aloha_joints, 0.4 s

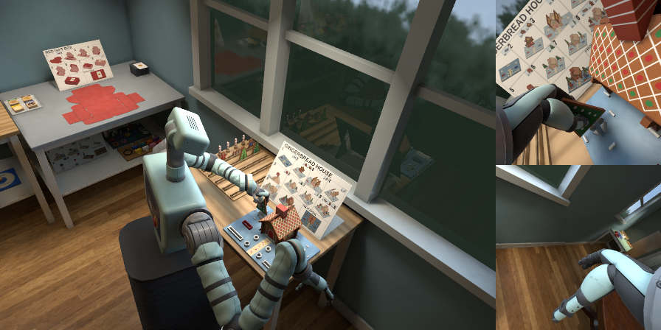R joints 0 61 45 130 155 163 152, 307 -517 278, 0 0 -100, 70 -71 0, 81, tips 13 -10 103, 18 89 104, 3 90 105. L joints 47 28 -55 117 65 -130 131, 429 53 81, -1 -8 -100, -98 -22 3, 2, tips 12 -31 105, 17 -47 106, 4 -46 105. Torso joints 294. Base. Camera -182 -951 1297, 35 68 -64, 91 -42 5
[0.821, 0.492, -0.953, 2.040, 1.130, -2.267, 2.292, 0.03, 0.012, -0.031, 0.105, 0.017, -0.047, 0.106, 0.004, -0.046, 0.105, 0.003, 1.066, 0.786, 2.264, 2.703, 2.852, 2.655, 1.00, 0.013, -0.010, 0.103, 0.018, 0.089, 0.104, 0.003, 0.090, 0.105, 0.294, 0.000, 0.000, 0.000]

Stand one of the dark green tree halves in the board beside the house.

[0.818, 0.497, -0.951, 2.044, 1.129, -2.264, 2.289, 0.00, 0.012, -0.043, 0.101, 0.017, -0.043, 0.105, 0.004, -0.040, 0.102, 0.003, 1.066, 0.786, 2.264, 2.703, 2.853, 2.655, 1.00, 0.013, -0.010, 0.103, 0.018, 0.089, 0.104, 0.003, 0.090, 0.105, 0.294, 0.000, 0.000, 0.000]
